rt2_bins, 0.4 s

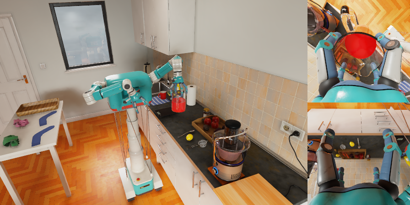R 435 -5 393, 0 43 -90, -70 65 31, 126, tips 0 -73 123, 72 0 123, 0 72 123, -72 0 123. L 585 247 501, 24 -7 -97, -11 -99 5, 101, tips 0 56 124, 57 0 124, 0 -58 123, -59 0 123. Base. Camera 1732 -369 1046, -85 31 -43, 37 93 -6

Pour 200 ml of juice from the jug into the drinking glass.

0 128 128 128 128 128 128 0 128 128 128 128 128 128 128 128 128 128 128 128 127 128 128 128 128 128 80 128 128 128 128 128 128 128 128 128 128 128 128 25 128 128
